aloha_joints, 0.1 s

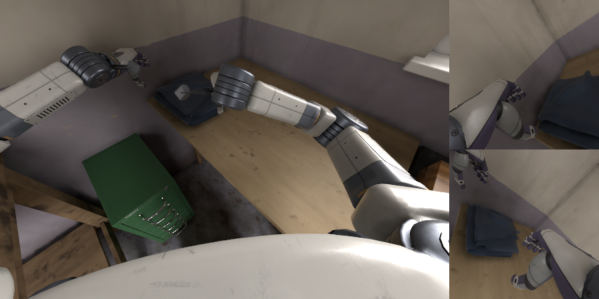R joints 68 26 -62 121 21 -103 68, 559 -57 170, 35 -1 -94, 94 -3 35, 68, tips 15 6 124, 21 88 125, 4 88 125, -13 89 122, -27 88 110. L joints 82 48 -77 92 42 -41 49, 735 202 186, 49 -15 -86, -84 17 -51, 68, tips 15 -5 125, 21 -88 125, 4 -89 126, -13 -89 121, -28 -91 108. Torso joints 568. Base. Head -9 54. Camera 122 -11 490, 58 -9 -81, -15 -99 0
[1.438, 0.841, -1.345, 1.605, 0.742, -0.716, 0.861, 0.71, 0.015, -0.005, 0.125, 0.021, -0.088, 0.125, 0.004, -0.089, 0.126, -0.013, -0.089, 0.121, -0.028, -0.091, 0.108, 1.191, 0.451, -1.076, 2.113, 0.373, -1.803, 1.190, 0.71, 0.015, 0.006, 0.124, 0.021, 0.088, 0.125, 0.004, 0.088, 0.125, -0.013, 0.089, 0.122, -0.027, 0.088, 0.110, 0.568, 0.000, 0.000, 0.000, -0.151, 0.940]

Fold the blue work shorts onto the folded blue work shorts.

[1.468, 0.822, -1.344, 1.600, 0.763, -0.771, 0.855, 0.78, 0.015, -0.001, 0.125, 0.021, -0.092, 0.125, 0.004, -0.093, 0.126, -0.013, -0.093, 0.121, -0.028, -0.094, 0.107, 1.200, 0.532, -1.026, 2.129, 0.466, -1.759, 1.136, 0.78, 0.015, 0.001, 0.124, 0.021, 0.092, 0.125, 0.004, 0.092, 0.125, -0.013, 0.094, 0.122, -0.028, 0.095, 0.108, 0.567, 0.000, 0.000, 0.000, -0.148, 0.940]
